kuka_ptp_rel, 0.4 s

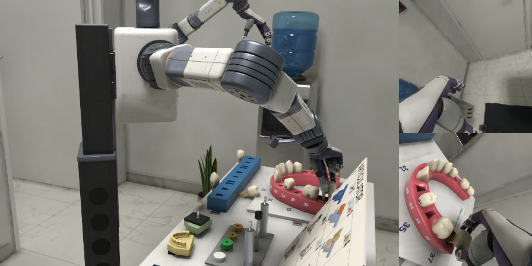R joints 107 71 -135 115 -132 24 -165, 518 -313 100, 28 -22 -94, 65 76 2, 35, tips 15 20 124, 24 70 126, 6 71 125, -10 43 56, -22 41 51. L joints 104 68 -66 102 -98 94 -147, 525 361 455, 0 0 -100, -100 0 0, 96, tips 15 12 123, 21 -106 124, 4 -106 125, -13 -107 122, -28 -104 102. Torso joints 700. Base. Camera -59 -1246 534, 21 94 -27, 98 -21 2

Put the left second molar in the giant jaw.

R: PTP_REL {A1 -3.66, A2 -0.73, A3 1.60, A4 -1.20, A5 -3.78, A6 -0.97, A7 2.93}
R: GRIP(20.5)
R: SET_thumb({thumb_x 1.3, thumb_y -0.2, thumb_z 0.5})
R: SET_middle({middle_x 0.1, middle_y -1.1, middle_z -1.0})
R: SET_ring({ring_x 0.4, ring_y 1.1, ring_z -0.6})
L: PTP_REL {A1 0.00, A2 -0.05, A3 -0.02, A4 -0.04, A5 -0.02, A6 0.00, A7 0.01}
